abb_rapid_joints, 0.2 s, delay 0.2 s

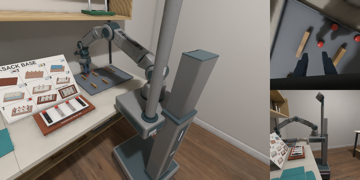R joints -22 59 -4 63 4 59 -22, 679 227 73, -1 0 -100, 64 -77 -1, 31. Torso joints 552. Base. Camera -375 513 593, 64 -53 -56, -59 -80 8
MoveAbsJ [-21.8,58.5,-3.7,63.3,4.2,58.8,-22.0], vmax, fine, tool0;
g_MoveTo 30.8;
Set_torso [552.2];
Set_base [0.0,0.0,0.0];

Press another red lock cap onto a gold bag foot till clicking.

MoveAbsJ [-20.5,62.5,-3.6,57.7,4.1,60.1,-22.9], vmax, fine, tool0;
